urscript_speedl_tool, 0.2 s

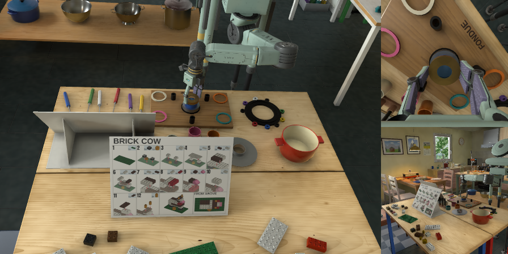R 103 1056 1235, 0 100 0, 67 0 74, 66. Base. Camera 1139, 7 71 70, 100 -9 0

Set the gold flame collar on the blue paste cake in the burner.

speedl(in_tool([-0.008, 0.003, 0.032, 0.02, 0.04, -0.04]), a=5)
rq_move(134)
set_base([0.000, 0.000, 0.00])
